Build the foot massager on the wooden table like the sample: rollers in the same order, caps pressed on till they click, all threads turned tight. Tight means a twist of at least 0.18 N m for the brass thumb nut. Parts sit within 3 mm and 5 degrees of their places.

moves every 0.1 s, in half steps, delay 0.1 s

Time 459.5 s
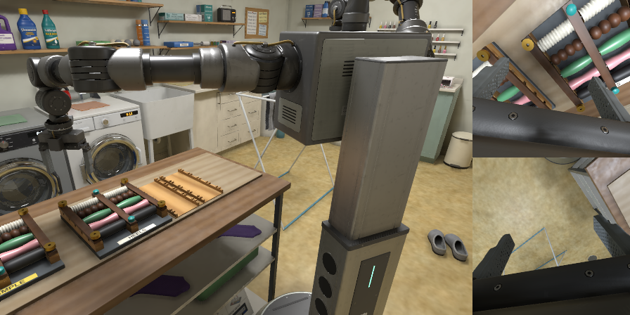C523 R593535542500600500407500464110e655460557 L373599448500600500600500499110e422519415

L502502500
hold
hold
hold
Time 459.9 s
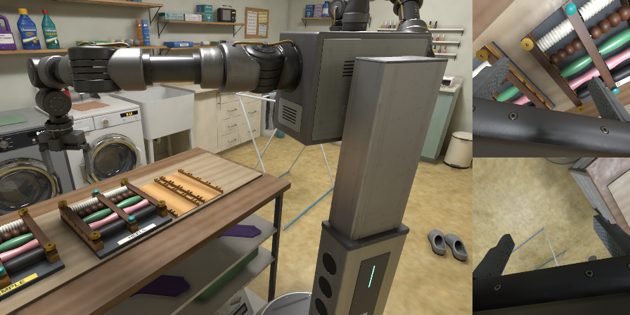C523 R593535542500600500407500464110e655460557 L373600447500600500600500499110e422519415

hold
hold
hold
hold
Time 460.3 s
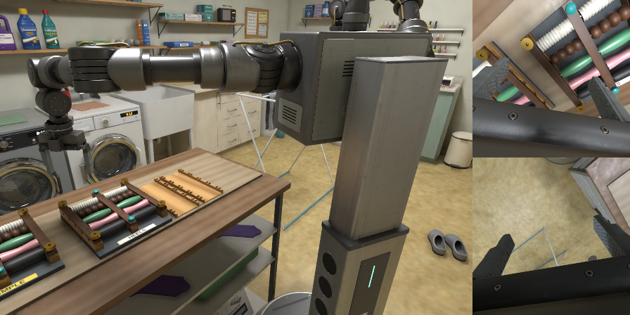C523 R593535542500600500407500464110e655460557 L373600447500600500600500499110e422519415

hold
hold
hold
hold
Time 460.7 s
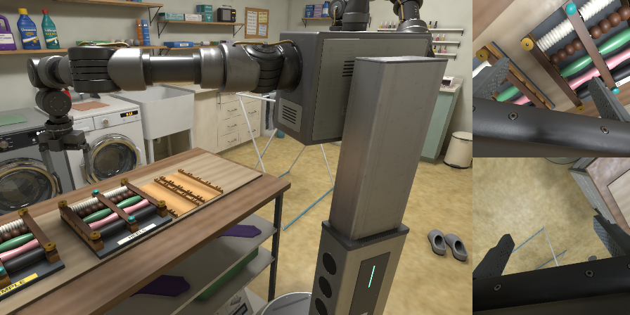C523 R593535542500600500407500464110e655460557 L373600447500600500600500499110e422519415

done
